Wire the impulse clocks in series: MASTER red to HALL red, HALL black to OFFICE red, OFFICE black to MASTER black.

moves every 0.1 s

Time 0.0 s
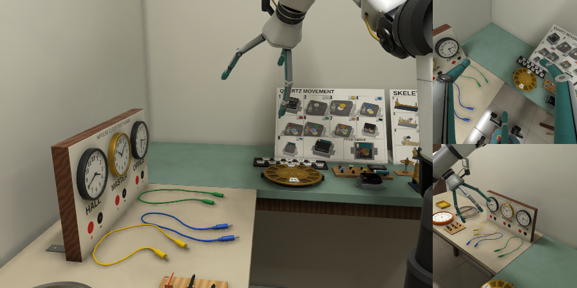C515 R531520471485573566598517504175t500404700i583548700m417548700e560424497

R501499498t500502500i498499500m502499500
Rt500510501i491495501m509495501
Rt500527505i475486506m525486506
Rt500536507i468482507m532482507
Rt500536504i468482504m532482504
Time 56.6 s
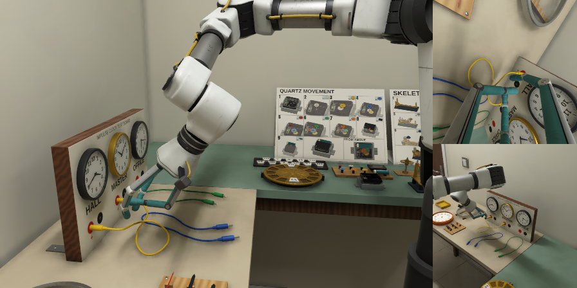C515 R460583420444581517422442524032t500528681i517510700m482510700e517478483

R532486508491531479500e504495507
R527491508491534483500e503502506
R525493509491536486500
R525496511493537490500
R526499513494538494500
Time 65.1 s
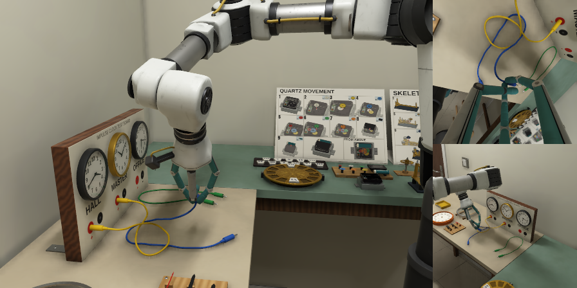C515 R489582431499588547498453588015t500528681i506503699m494502699e513482475

R489497493500464500500
R488497494500464500500
R488498495501464501500
R487499496501464501500
R485500496501464501500
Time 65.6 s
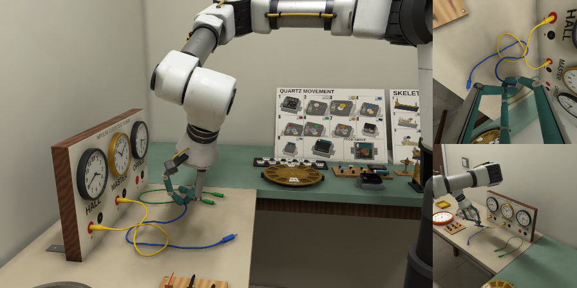C515 R483582429476588542456452576015t500528681i506503699m494502699e514477477

R484501497501464501500
R483501498500464501500
R481502499500464501500
R476504500500464501500e514491525
R470507500501464501500
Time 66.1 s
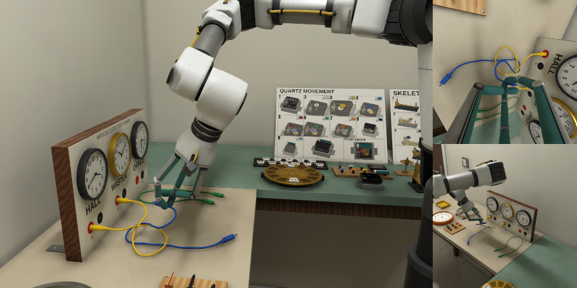C515 R474583428458587525426451546015t500528681i506503699m494502699e518474484

R464510501501466501500
R460512502500470501500
R459514503500478501500
R460514503500486501500
R468512502
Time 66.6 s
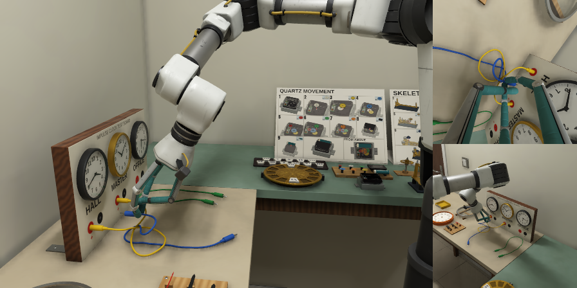C515 R458588428451587509415450516015t500528681i506503699m494502699e521474489

R478508501
R488504500
R495501500
hold
hold
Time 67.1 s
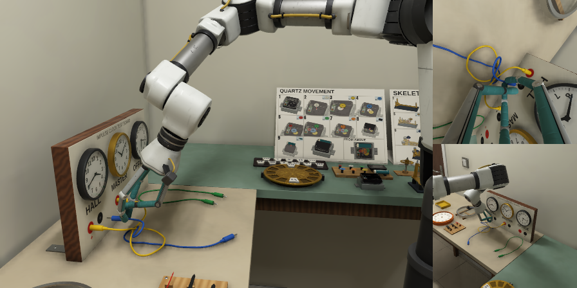C515 R452590428451587508414450514015t500528681i506503699m494502699e520476488

hold
R500499499500499501500
R498500500
R495500500500498502500
R493501501501498503500
R493500501
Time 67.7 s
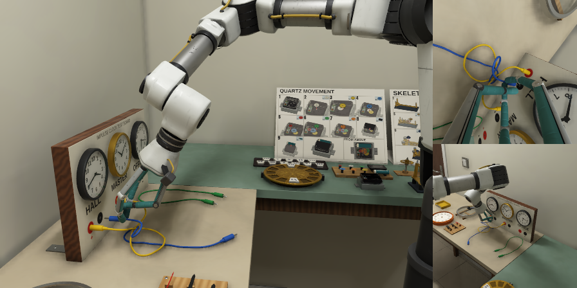C515 R450591428449586507415449512015t500528681i506503699m494502699e520477488

R494500500
R495499500
R496499500500500501500
hold
hold
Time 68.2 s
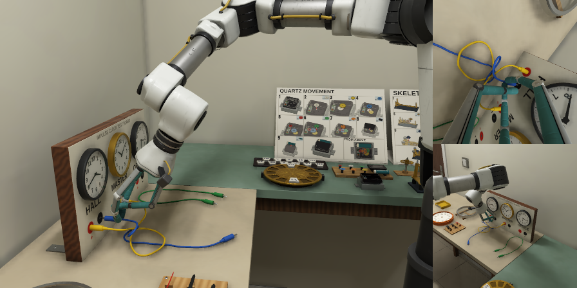C515 R448591429448585507416447511015t500528681i506503699m494502699e520477488

R500498499
hold
hold
hold
R499498499
R497498500
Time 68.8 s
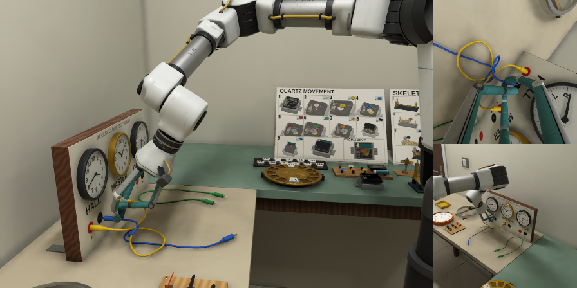C515 R448591429447585507416447511015t500528681i506503699m494502699e520477488

R495498500
R494498500
R493498500
R492498500
R491498500
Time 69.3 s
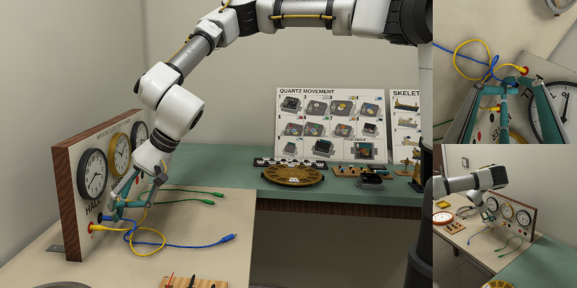C515 R446591429448585507416447511014t500528681i506500698m494500698e520477487

R493498500
R494498500
hold
R499499500
R503499499
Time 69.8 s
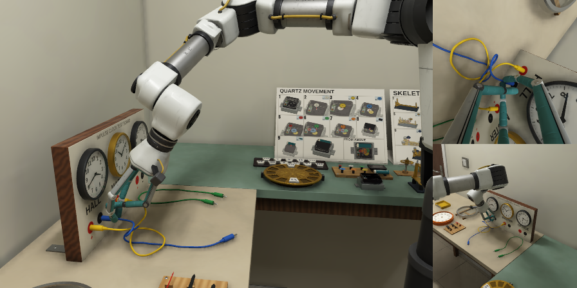C515 R445591429448585507416447511015t500528681i507498698m494498698e520477487

R504499499
R503499499
hold
hold
Ri512507500m488507500
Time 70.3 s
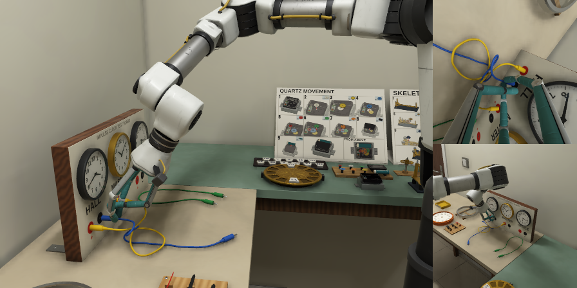C515 R445591429447585507416447511014t500528681i507500698m494500698e520477487

Ri510506498m490506498
Ri509505497m491504497
Ri510506500m490506500
Ri504504502m496504502
Ri501503503m499504503
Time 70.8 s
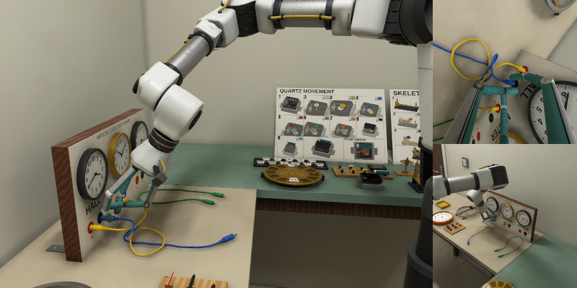C515 R445591429447585507416447511034t500528681i520509697m481508697e520477487

Ri497501502m502501502
hold
Ri499500501m501500501
hold
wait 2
R503500499501500503500
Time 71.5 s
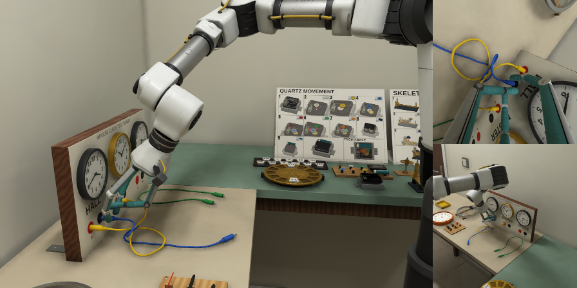C515 R445591429447585507416447511032t500528681i518510700m483510700e520477487

R504502499501500507500e499502499
R506505499502501513500
R506506498502501516500
R506506498502501516500
R504504497502501513500
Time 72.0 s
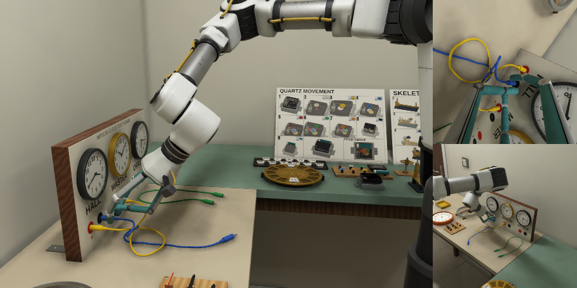C515 R446592429435576509425435511032t500528681i518510700m483510700e519480487

hold
hold
hold
hold
hold
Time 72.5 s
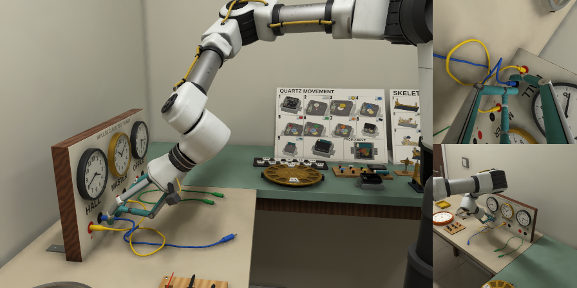C515 R446593429430571510430430510032t500528681i518510700m483510700e519483486

Rt500490506i495497501m504498501
Ri492496498m508496498
Rt500490506i491495498m509495498
Rt500493504i491495497m509495497
Rt500495504i493496499m507496499
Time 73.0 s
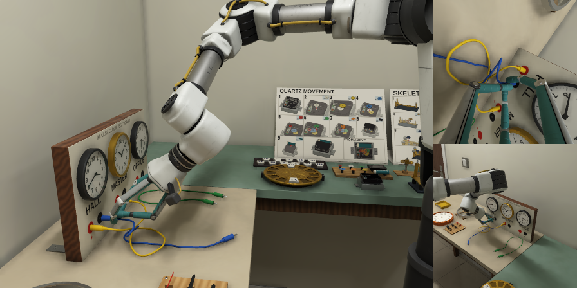C515 R446593429430571510430430510009t500514689i508505698m492504698e519483486

Ri492496498m507496498
Ri491496497m508496498
Ri489496496m510496496
Ri489497496m511497496
Ri488498496m512498496
Ri488499496m512499496
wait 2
R498498499i487494495m513494495
R494497500i481491492m519491493
R491496500i475488489m525489490
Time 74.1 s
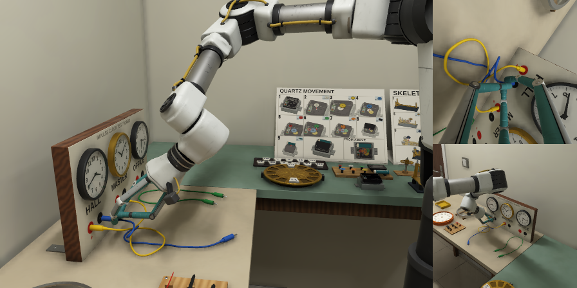C515 R445592429430571510430430510005t500512691i507499698m493499698e519482486

R490495500i471491487m528491488
R489495500i467496485m532496485
R488495501i463503484m536502484
R487494501t500496502i498512501m503511500
R486493502500500501500t500492504m502511501
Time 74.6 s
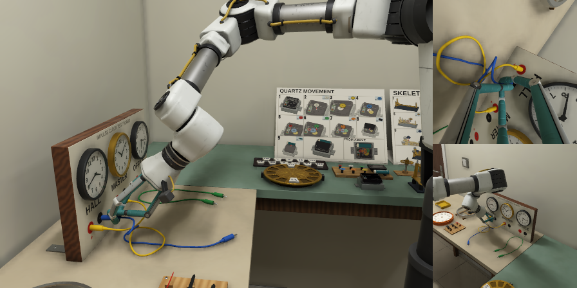C515 R443592429431572510429430510009t500516689i502492694m498492695e518482485

R486493502t500489506i499510502m502509501
Rt500487507i498514503m504516502
Rt500486507i497525505m505524503
Rt500485507i501528507m501526505
Rt500484507i505530509m498528506
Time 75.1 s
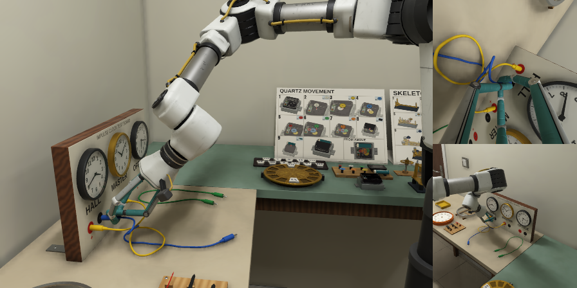C515 R442591429431572510429431510012t500514690i502489694m497489694e518482485

Rt500483507i503529507m495530506
Rt500482507i504530506m493532506
hold
hold
R502503499t500515494i490488494m512484495
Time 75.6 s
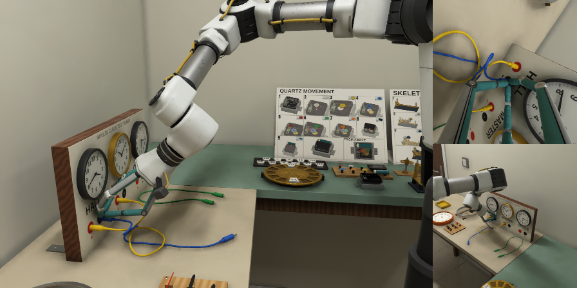C515 R440590430431571510430430510010t500503695i507513701m491514700e518481485

R506504499t500523489i487480490m518474490
R511505498t500525488
R516504497t500512494i490483492
R517504496t500508496m516480491
R515504495t500504498
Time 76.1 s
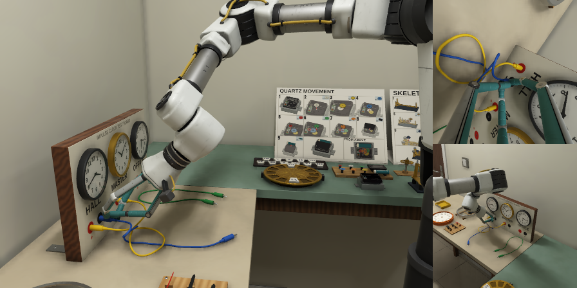C515 R443591430430571510430429510008t500509693i506513699m496492696e519482486

R511503496m512496495
Rt500504498m512497496
Rm513493494
hold
Rm513493493
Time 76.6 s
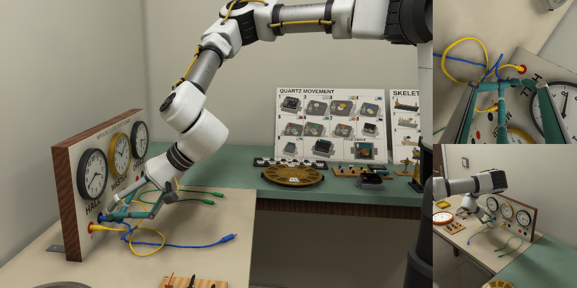C515 R445592429430570510430429510008t500508693i506512699m498490695e519483486

hold
hold
Rt500514492i507494499m496510502
Rt500520488i509497500m486518504
Ri510497501m485518504
Ri507503502m489512503
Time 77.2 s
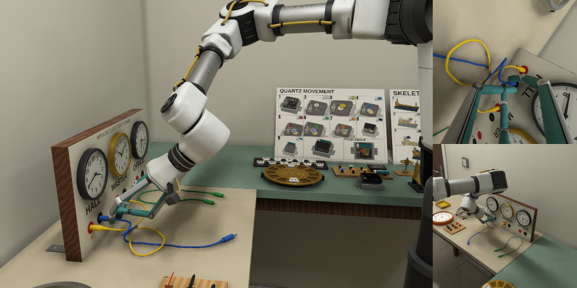C515 R446593429430571510430430510025t500526682i514508698m488505698e519483486

Ri503502501m495505501
hold
hold
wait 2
R509493498
R518486497500501499500
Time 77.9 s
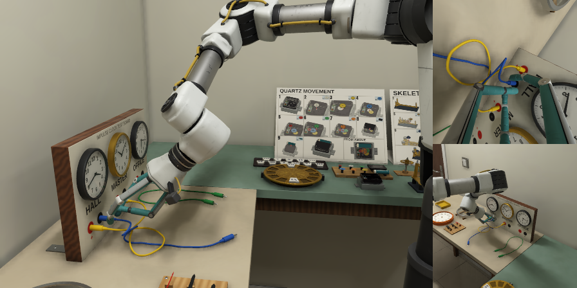C515 R447592429430571510430430510032t500528681i517509699m483510700e519483486

R534476495499505495500
R546469493498510489500
R551470493496515483500e504474504
R550473493494521479500
R545481494493526479500
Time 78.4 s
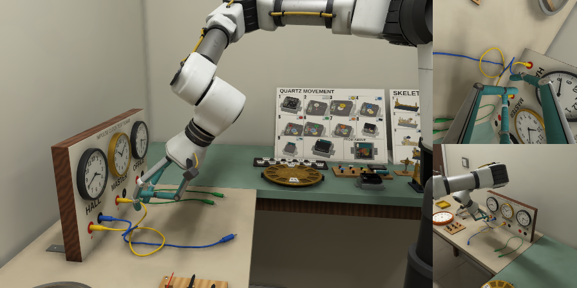C515 R465583427446583517422444527032t500528681i517510699m483510700e520475488

R539486493492531481500
R535492494493534485500
R533495494494536490500
R533498495496538494500
R532500496498539497500
